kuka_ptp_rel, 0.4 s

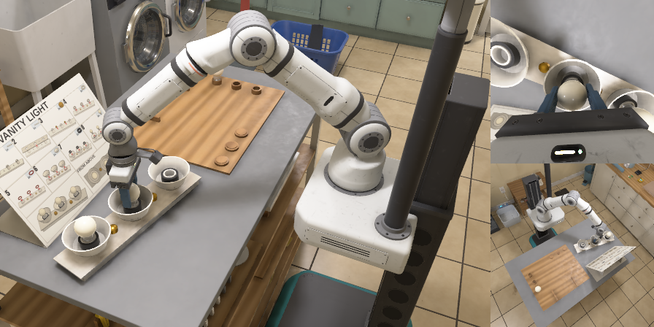R joints -32 43 86 0 50 -166, 580 320 99, 0 0 -100, -30 95 0, 53. Torso joints 552. Base. Camera -62 1081 1015, 29 -71 -64, -92 -40 2

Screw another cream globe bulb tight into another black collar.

PTP_REL {A1 0.02, A2 -0.07, A3 0.03, A4 0.01, A5 0.05, A6 -0.08}
GRIP(43.4)
